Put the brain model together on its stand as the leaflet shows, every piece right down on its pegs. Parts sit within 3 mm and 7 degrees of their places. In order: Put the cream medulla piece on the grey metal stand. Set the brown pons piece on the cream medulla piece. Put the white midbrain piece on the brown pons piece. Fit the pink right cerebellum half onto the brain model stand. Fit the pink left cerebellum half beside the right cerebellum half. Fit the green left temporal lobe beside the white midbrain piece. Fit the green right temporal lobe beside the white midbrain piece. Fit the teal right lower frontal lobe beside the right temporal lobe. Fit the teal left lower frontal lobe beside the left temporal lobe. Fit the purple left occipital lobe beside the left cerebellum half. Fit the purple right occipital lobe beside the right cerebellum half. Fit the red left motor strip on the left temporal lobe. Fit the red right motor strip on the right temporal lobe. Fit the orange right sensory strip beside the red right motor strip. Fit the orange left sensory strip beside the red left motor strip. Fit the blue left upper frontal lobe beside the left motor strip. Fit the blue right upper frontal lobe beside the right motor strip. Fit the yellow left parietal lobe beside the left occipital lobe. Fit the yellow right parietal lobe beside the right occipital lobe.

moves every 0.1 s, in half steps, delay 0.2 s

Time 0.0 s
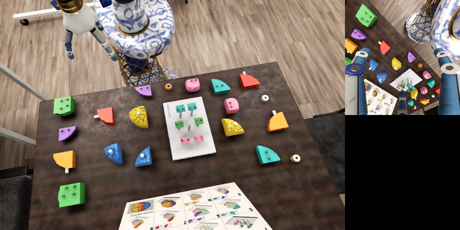C567 R431629368500600500590500543142t500418647i571541647m429541647e444545445

hold
R500494500
R500482500e500482500
R500466500e500464500
R500452500e500456500
R500448500e499458503
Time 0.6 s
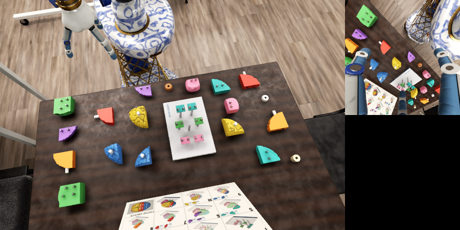C567 R431626368500600500590500543142t500418647i571541647m429541647e444544445

R500452500e500458500
R500456500e500458500
R500460500e500458500
R500470500e501458497
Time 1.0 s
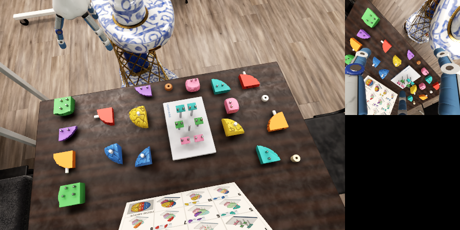C567 R431615368500600500590500543142t500418647i571541647m429541647e444535446

R500484500e499470496
hold
hold
hold
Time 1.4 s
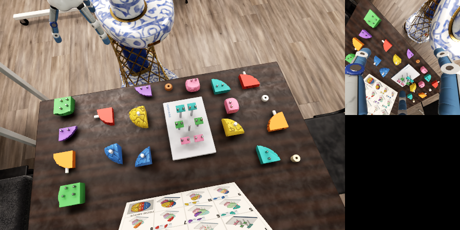C567 R431610368500600501590500544142t500418647i571541647m429541647e444527445

hold
hold
B503503500
B509510500
B516518500
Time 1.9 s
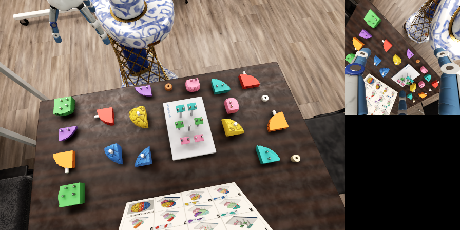C567 R431610368500600500590500544142t500418647i571541647m429541647e444527445

B523526500
R502500499 B529533500
B534538500
B539543499
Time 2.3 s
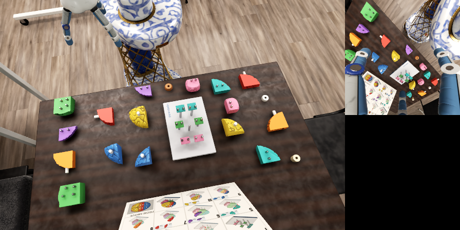C567 R442610364500600500590500544142t500418647i571541647m429541647e453527443

B543547499
B545550500
B546552500
B546552500
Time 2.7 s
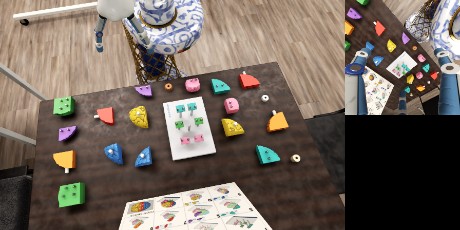C567 R466610357500600500590500543142t500418647i571541647m429541647e476527436

B545550500
B542546499
B538543499
B534538500
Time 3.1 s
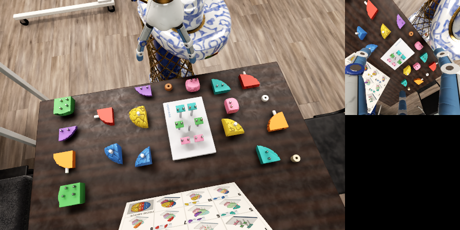C567 R494610349500600500590500543142t500418647i571541647m429541647e504527427

B529532500
B523525500
B516518500
B508510500
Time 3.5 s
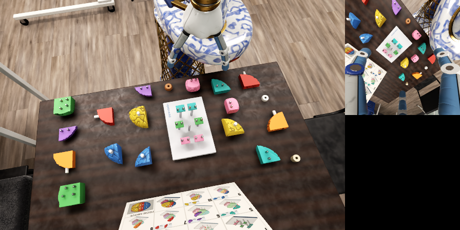C567 R514610343500600500590500543142t500418647i571541647m429541647e526527421

hold
hold
hold
hold
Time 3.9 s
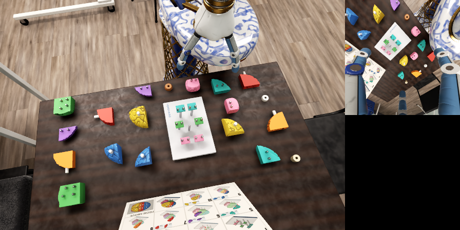C567 R518610342500600500590500543142t500418647i571541647m429541647e532527420

hold
hold
R500486500t500505500i495497500m505497500
R505472497500502500500t500511500i491495500m509495500
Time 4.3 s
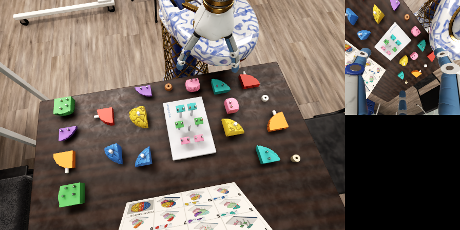C567 R518610342500600500590500543142t500418647i571541647m429541647e532527420

R519468490500510500500t500512500i490494500m510494500
R537476480500520500500t500510500i491495500m509495500
R557492470503532501500t500507500i491495500m509495500
R570508461503538501500t500505500i491495500m509495500
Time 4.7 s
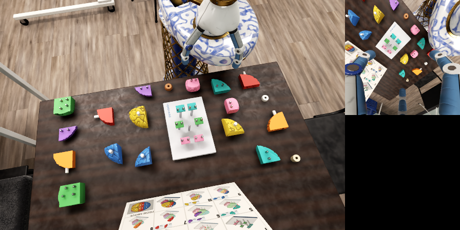C567 R521605341500600500592500539125t500429647i561535647m439535647e532527420

R578538458502540499500t500505500i491495500m509495500
R578564458500542500500t500506500i491495500m509495500
R578580458500544500500t500507500i491494500m509494500
R580586457500544500500t500508500i491494500m509494500
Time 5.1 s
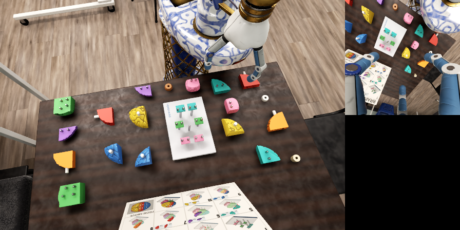C567 R536610332499600502599501511105t500437647i551530647m449530647e534526412

R583590455500544500500t500508500i490494500m510494500
R583590455500544500500t500508500i490494500m510494500
R583590455499546498500t500508500i489494500m510494500
R583588455499546498500t500508500i489494500m511494500
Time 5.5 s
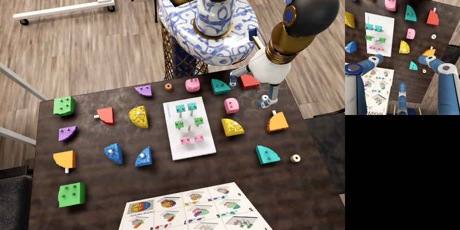C567 R553628323498600504598503479082t500446647i540523647m460523647e539529395

R581588456498546501500t500510500i495497500m505497500
R582590453498544501500t500512500i495497500m505497500
R583590455498544501500t500512500
R583588455498546501500t500504499i493496498m507496498
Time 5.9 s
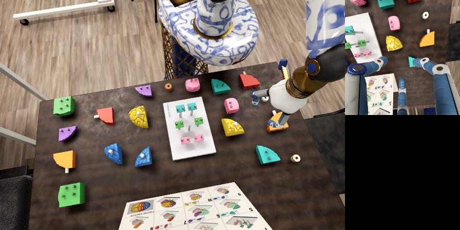C567 R570647313498600505585504447060t500456647i530517647m469517647e549537377

R582588453498546501500t500513496i481489493m519489493
R580590454498546501500t500503499i497499499m503499499
R580590454498544501500t500512497i490494496m511494496
R581588456498544501500t500497502i510506503m490506503
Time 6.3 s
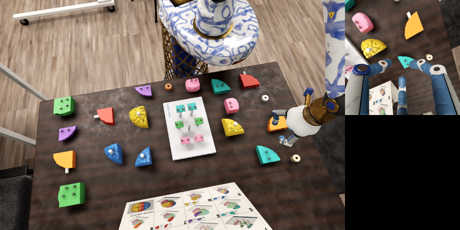C567 R588666303498600506563506422034t500469645i519511644m480511644e563551361

R580584457498542501500
R571578458498540501500
R559566466497532499500
R546552472497526499500
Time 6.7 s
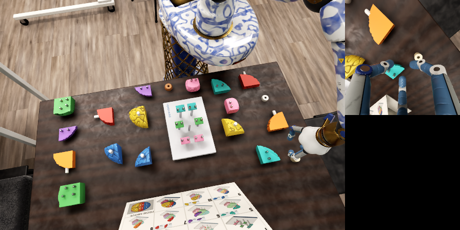C567 R605684294497600508535508407043t500469646i525514646m475514646e577573352

R530532480497516499500
R517520489499510498500
R508508494
R502502496
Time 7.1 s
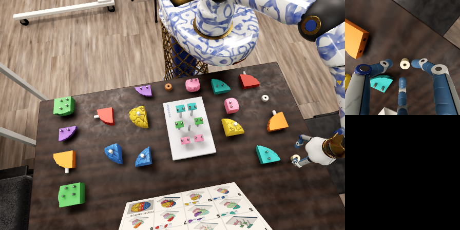C567 R614694289498600508519508402047t500468647i527516646m473516646e583590348

hold
hold
hold
R498508497498500501500
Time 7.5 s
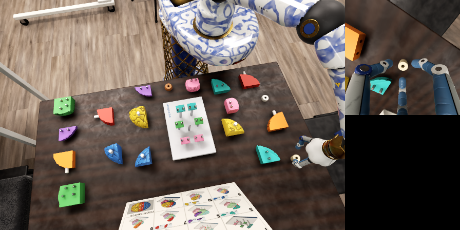C567 R614695289499600507518507402047t500468647i527516646m473516646e583592348

R496518493
R494528494
R495530496
R499526498
R500518500
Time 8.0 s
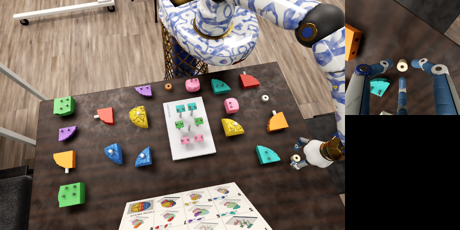C567 R613698288498600507518507402047t500468647i527516646m473516646e583595347

R500508500
hold
hold
R500500500t500503500i498499500m502499500
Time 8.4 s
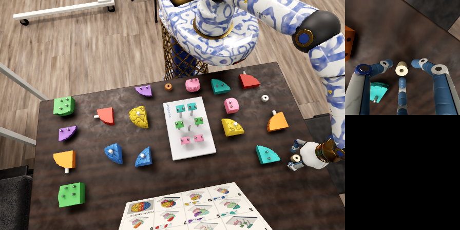C567 R613702288498600507518507402047t500468647i527516646m473516646e583598346

Rt500505500i496498500m504498500
Rt500505500
Rt500505500i496498500m504498500
Rt500505500i496498500m504498500
Rt500505500i496498500m504498500
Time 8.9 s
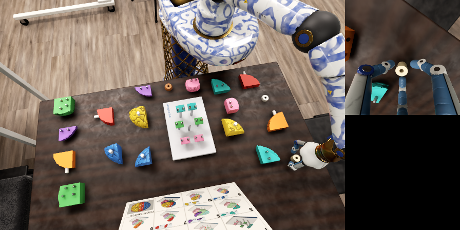C567 R613702288498600507518507402040t500472647i524514646m476514646e583598346

Rt500505500i496498500m504498500
Rt500505500i496498500m504498500
Rt500505500i496498500m504498500
Rt500505500i496498500m504498500
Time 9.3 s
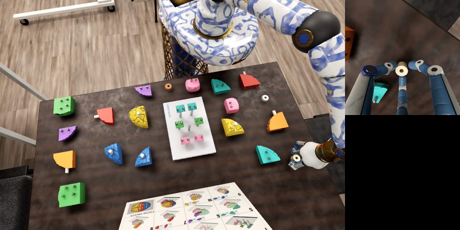C567 R613702288498600507518507402029t500478647i520512646m480512646e583598346

Rt500505500i496498500m504498500
Rt500503499i497498499m503498499
Rt500509495i489493494m511493494
Rt500514492i482489489m518489489
R500498500t500516492i480488488m520488488
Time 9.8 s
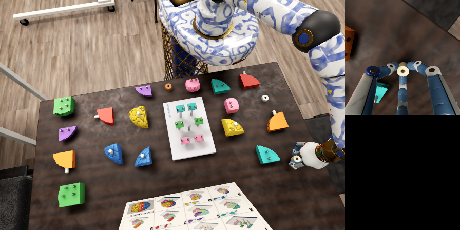C567 R613702288498600507518507402023t500482647i517511647m482511647e583598346

R500484500i481489489
R495470503t500514493m519489489
R475462509
R449460514
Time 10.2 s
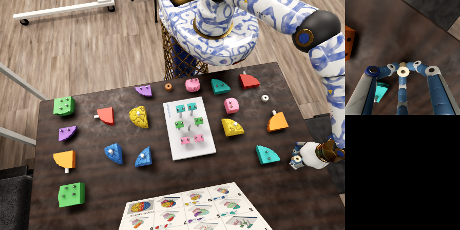C567 R613701287498600507518507402020t500484646i516509646m483510646e583597346

R419460522500500500500
R394460529
R379462534
R374468535
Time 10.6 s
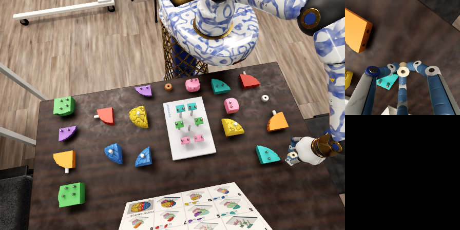C567 R603693291499600506518506402020t500484646i516509646m483510646e579582348

R373474536e445434515
R373474536
R373474536
R373474536
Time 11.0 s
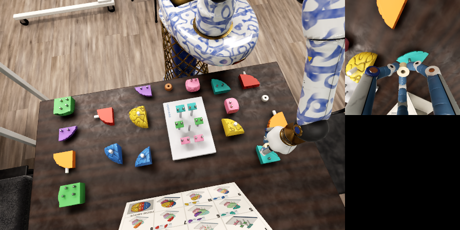C567 R577686298499600506518506402020t500484646i516509646m483510646e567565351

R372474534
R374474535
R373474536
R374474535
